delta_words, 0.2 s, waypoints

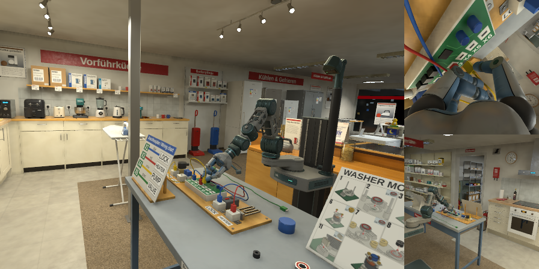R 39 374 1092, -68 63 -38, -54 -78 -32, 0, tips 0 21 129, 17 0 155, 0 -19 96, -16 0 155. Base. Camera 467, 1 15 99, 100 -5 0

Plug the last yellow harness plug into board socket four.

R away 1 tipaway 0t500508492i482500490m500495502r518500490 B500500500
